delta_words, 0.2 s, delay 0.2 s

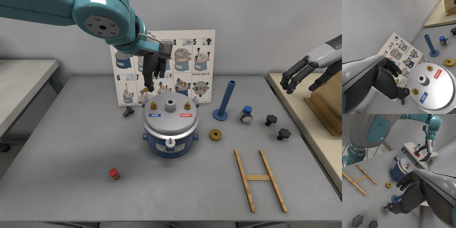R 351 273 323, 0 100 0, -100 0 -8, 52, tips 15 14 124, 22 80 125, 4 80 126. L -41 255 332, 0 100 0, -31 0 -95, 46, tips 15 -16 124, 21 -77 125, 4 -77 125. Base. Head 0 50. Camera 1281, 0 77 64, 100 0 0

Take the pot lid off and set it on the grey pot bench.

R left 11 up 25 away 2 tipaway 0 open 1t500500500i500501500m500500500 L right 41 down 26 near 11 cw 2 open 1t500500500i500500500m500500500 E500501
